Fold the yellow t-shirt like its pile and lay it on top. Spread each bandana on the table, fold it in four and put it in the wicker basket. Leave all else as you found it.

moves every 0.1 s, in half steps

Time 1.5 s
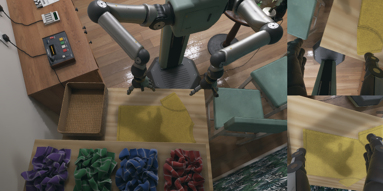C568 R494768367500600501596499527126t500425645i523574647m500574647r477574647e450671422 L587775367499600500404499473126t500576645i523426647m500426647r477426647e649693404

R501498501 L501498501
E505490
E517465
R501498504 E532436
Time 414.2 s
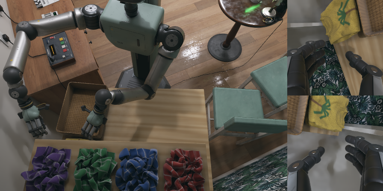C568 R365756305524574437526433430044t500468645i523530646m500530647r477530647e348704426 L432755300463574444541567562045t500532645i523470646m500470647r477470646e505777368

Re501492497
L503500501
Re501492496 Le506492500
Re501494496 Le509490501
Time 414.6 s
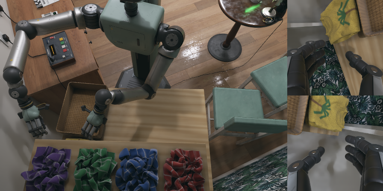C568 R365756305524574437526433430044t500468645i523530646m500530647r477530647e348703426 L432755300463574444541567562045t500532645i523470646m500470647r477470646e505777368

Re501490496 Le508488504
Re501490496 Le506488506
Re501488496 Le509486507
R504500501e501486496 Le512484509
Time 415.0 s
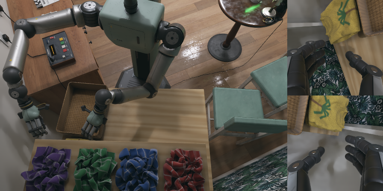C568 R365756305524574437526433430044t500468645i523530646m500530647r477530647e348700426 L432755300463574444541567562045t500532645i523470646m500470647r477470646e508774369

Re501484496 Le512482509
Re501482496 Le512480509
Re501482496 Le514478510
Re500480494 Le515476512
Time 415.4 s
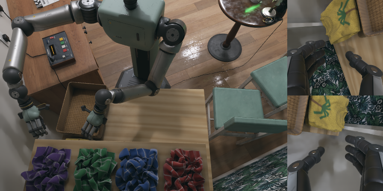C568 R366756305524574437526433430044t500468645i523530646m500530647r477530647e348696426 L432755300463574444541567562045t500532645i523470646m500470647r477470646e511770372

Re502478493 Le515474512
Re502478493 Le515474512
R503498501e502480493 L503500501e514472510
Re504480492 Le514470510
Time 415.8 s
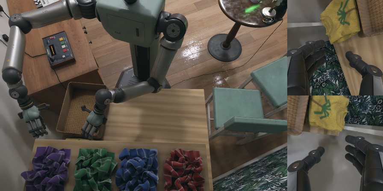C568 R365756305524574437526433430044t500468645i523530646m500530647r477530647e348691426 L432755300463574444541567562045t500532645i523470646m500470647r477470646e515764374

Re503478490 Le514470510
R503498501e503478490 Le514470510
Re503478490 Le514470510
Re505478490 L503500503500500500500e512468509
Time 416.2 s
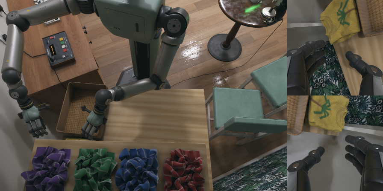C568 R366756305524574438526433430044t500468645i523530646m500530647r477530647e348685425 L432755300463574444541567562045t500532645i523470646m500470647r477470646e518758376

Re505480490 Le512468509
R503498501e505480490 Le512466509
R503498501e505478490 Le511466507
Re507478489 Le511466507
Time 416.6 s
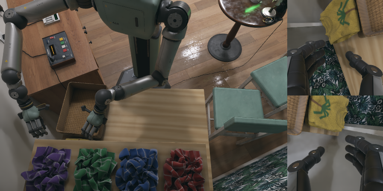C568 R366756305524574437526433430044t500468645i523530646m500530647r477530647e349680424 L432755300463574444541567562045t500532645i523470646m500470647r477470646e522751378

Re507480489 Le509466507
Re507480489 Le508464506
R503496501e508480487 L503496501e508464506
Re508480487 Le506464506
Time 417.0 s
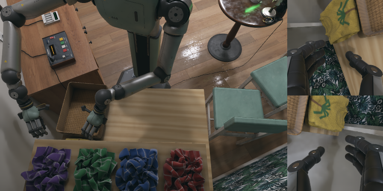C568 R365756305524574437526433430044t500468645i523530646m500530647r477530647e350675422 L432755300463574444541567562045t500532645i523470646m500470647r477470646e525743379

Re508480487 Le506464506
Re508480487 Le506464504
R503498501e509484488 Le504470505
Re507490489 Le501476504
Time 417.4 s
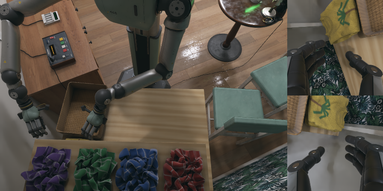C568 R366756305524574437526433430044t500468645i523530646m500530647r477530647e351671420 L432755300463574444541567562045t500532645i523470646m500470647r477470646e527736381

Re507492491 Le499480503
Re506492492 Le498482501
Re506494492 Le498484501
hold
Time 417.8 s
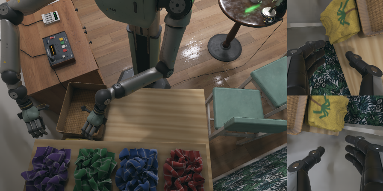C568 R365756305523574437526433430044t500468645i523530646m500530647r477530647e352669420 L432755300463574444541567562045t500532645i523470646m500470647r477470646e527732381

R503494501 L503496503
Re504498494 Le496494499
R503496501
hold
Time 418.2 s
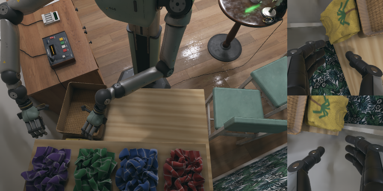C568 R365756305523574437526433430044t500468645i523530646m500530647r477530647e352668420 L432755300463574444541567562045t500532645i523470646m500470647r477470646e528731382

hold
hold
hold
Le510490480
Le522482460
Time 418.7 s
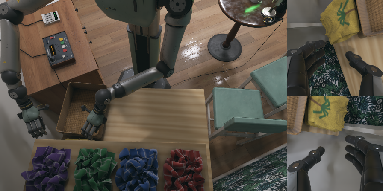C568 R365756305523574437526433430044t500468645i523530646m500530647r477530647e352668420 L432755300463574444541567562045t500532645i523470646m500470647r477470646e529730380

L504498499e524478453
Le521476452
L503498501e518472454
Le515468452
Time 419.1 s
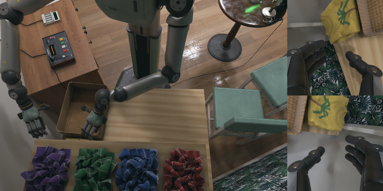C568 R365756304523574437526433430044t500468645i523530646m500530647r477530647e352668419 L432755300463574444541567562045t500532645i523470646m500470647r477470646e535725369

R503496503 L503498503e513464451
Le510462450
L504500501e508456449
Le504452450
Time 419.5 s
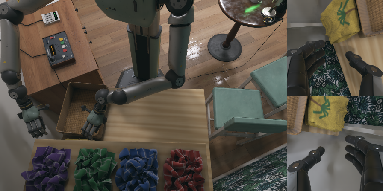C568 R366756305523574437526433430044t500468645i523530646m500530647r477530647e352668420 L432755300463574443541567561045t500532645i523470646m500470647r477470646e539716358

Le500448451
Le497442450
Le496438451
L504498501e492434454
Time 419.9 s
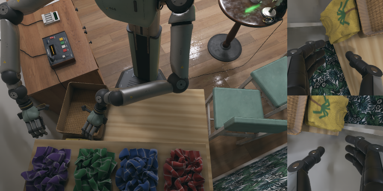C568 R365756305523574437526433430044t500468645i523530646m500530647r477530647e352668420 L432755300463574444541567561045t500532645i523470646m500470647r477470646e539703347

Le487432458
L504498501e486430460
L504498501e479428465
Le472422468
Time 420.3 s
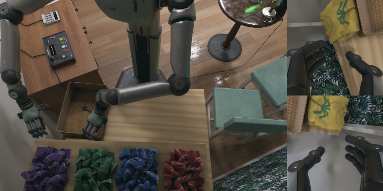C568 R366756305523574437526433430044t500468645i523530646m500530647r477530647e352668420 L432755300463574444541567562045t500532645i523470646m500470647r477470646e537688338

L503498501e469424473
L504498501e467422478
Le461422484
L504496499e461430490
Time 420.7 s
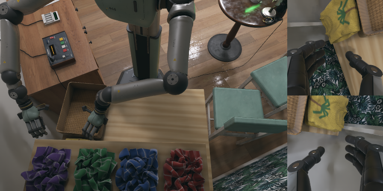C568 R365756305523574437526433430044t500468645i523530646m500530647r477530647e352668420 L432755300463574444541567562045t500532645i523470646m500470647r477470646e530671333

L504498501e475460496
Le490492501
hold
hold
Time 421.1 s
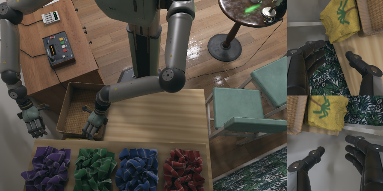C568 R365756305523574437526433430044t500468645i523530646m500530647r477530647e352668420 L432755300463574444541567562045t500532645i523470646m500470647r477470646e528665333

hold
R502494506498496505500t500497500i500504500m500504500r500504500 L504496505498504494500t500503500i500496500m500496500r500496500
R503492509497490510500t500493500i500507500m500507500r500508500 L505494509495510491500t500507500i500492500m500493500r500493500
R506490511495484515500t500490500i500510500m500510500r500511500 L505492513492516488500t500510500i500489500m500490500r500490500
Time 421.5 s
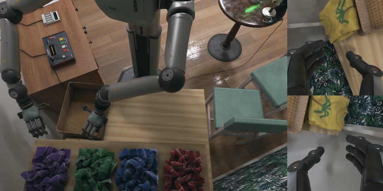C568 R366755305523574437531433432049t500466645i523532646m500533647r477532647e351667420 L432755300463574444546567559049t500534645i523468646m500467647r477467646e527665333

R506488513492480520500t500489500i500510500m500510500r500511500 L507490514488520483500t500511500i500490500m500490500r500490500
R508484516490474527500r500507500 L508484518484526478500
R509480520490470531500 L509482520483532474500i500496500e481466500
R510478522488466534500i500502500m500502500e491478512 L508480523481534471500r500498500e475460500
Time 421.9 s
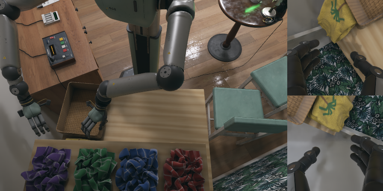C568 R367753308521574436555437445068t500456645i523542646m500542647r477542647e349664424 L433752304464574443566564540068t500544645i523458646m500458647r477458646e525659332

R510476522487464536500 L508480523481536469500e475462502
R511474519487464536500 L505476521478538467500e472460504
R512478521489464536500 L507478521481536469500e474464505
R512474517487464536500 L505474520481536469500e475464507
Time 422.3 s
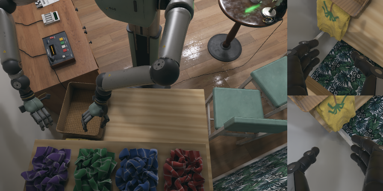C568 R368748313519574435583453470069t500456645i523542646m500542647r477542647e347659428 L434748309465573441587549509069t500544645i523457646m500458647r477458647e520650333

R512472515487464536500 L504474518481536469500e472458510
R511472513487464536500 L505474515481536469500
R510472511487464536500 L505474513479538469500
R512472511487464536500 L504474511479538469500
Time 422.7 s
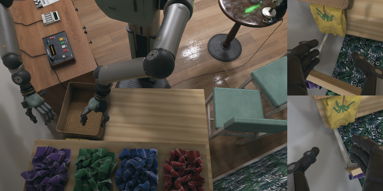C568 R370742315517572433597477499069t500455645i523542646m500542647r477542647e346654431 L435742312465572440594525477069t500544645i523457646m500458647r477457647e515641335

R513468508487464536500 L501470508481536469500
R512468504489464536500 L502470506481536469500e490476508
R511468502492464537500 L502470506480536467500e496482506
R513468502492464539500 L503468501482534466500e489472510
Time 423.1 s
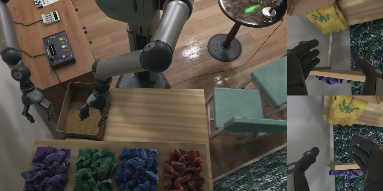C568 R372735316516571432596505528069t500455645i523542646m500542647r477542647e345650433 L435736313466571438586497449069t500544645i523457646m500458647r477457647e513634337

R513466500492464539500 L500466500484534465500e479458518
R513464502492464539500 L496464501485534463500
R513462502494466538500 L492464503485534463500
R513462502494466538500e506470492 L492460501483534464500
